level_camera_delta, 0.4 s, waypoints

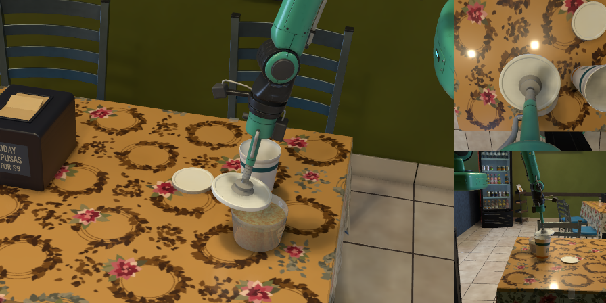R 66 837 1189, -17 98 -4, 20 7 98, 0. Camera 949, 2 53 84, 100 -4 0

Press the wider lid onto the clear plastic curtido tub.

R515501500
